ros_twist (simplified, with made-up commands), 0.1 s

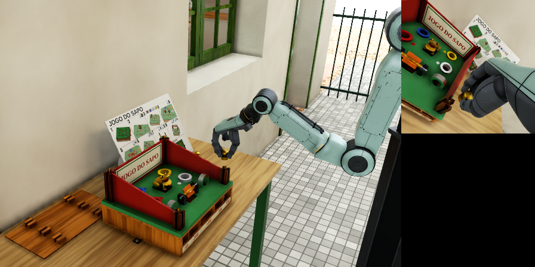R 463 -308 203, -3 -6 -100, 69 -73 2, 13, tips 19 39 148, 31 71 149, 8 72 150, -14 51 67. Base. Camera 917 861 857, -27 -87 -42, -96 28 4

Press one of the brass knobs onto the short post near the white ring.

twist: {linear: {x: 0.006, y: 0.042, z: -0.053}, angular: {x: -0.02, y: 0.03, z: 0.05}}
gripper: {position: 0.000}
thumb: {thumb_x: 0.000, thumb_y: 0.000, thumb_z: 0.000}
index: {index_x: 0.000, index_y: 0.000, index_z: 0.000}
middle: {middle_x: 0.000, middle_y: 0.000, middle_z: 0.000}
ring: {ring_x: 0.000, ring_y: 0.000, ring_z: 0.000}
cmd_vel: {linear: {x: 0.000, y: 0.000}, angular: {z: 0.00}}
